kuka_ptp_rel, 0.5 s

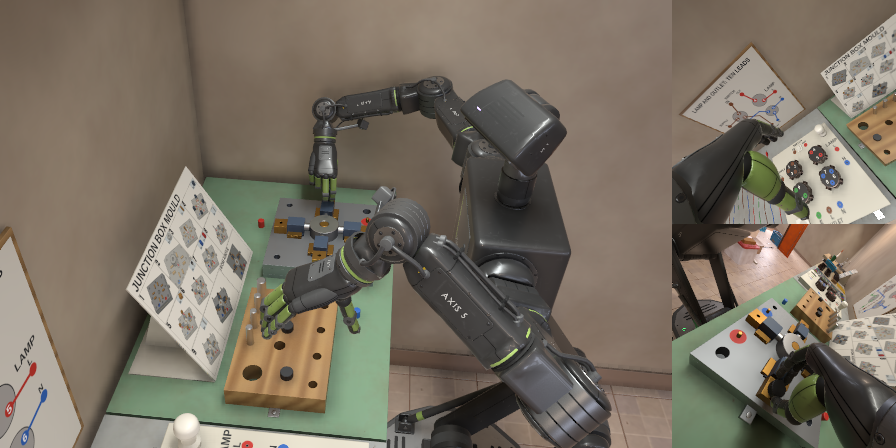R joints 94 74 -108 77 -48 80 78, 407 -427 94, 1 0 -100, -10 100 0, 27, tips 15 25 124, 24 68 125, 6 66 124, -11 43 56, -22 42 51. L joints 12 114 31 102 112 -89 24, 352 389 471, 0 0 -100, -100 0 0, 96, tips 15 12 123, 21 -106 124, 4 -106 125, -13 -107 122, -28 -104 102. Torso joints 421. Base. Camera 278 1019 1173, 6 -77 -63, -99 -10 3

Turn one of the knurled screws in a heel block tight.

R: PTP_REL {A1 -0.93, A2 -12.18, A3 -0.42, A4 -8.63, A5 -8.51, A6 19.78, A7 -32.11}
R: GRIP(36.0)
R: SET_thumb({thumb_x -0.1, thumb_y -2.1, thumb_z 0.0})
R: SET_index({index_x 0.1, index_y 1.9, index_z 0.0})
R: SET_middle({middle_x 0.0, middle_y 3.0, middle_z 1.0})
R: SET_ring({ring_x 0.4, ring_y -1.6, ring_z 8.9})
R: SET_little({little_x -0.4, little_y -1.6, little_z 5.0})
L: PTP_REL {A1 0.18, A2 -0.30, A3 -0.14, A4 0.35, A5 -0.22, A6 -0.01, A7 0.15}
SET_torso({t1 1.7})
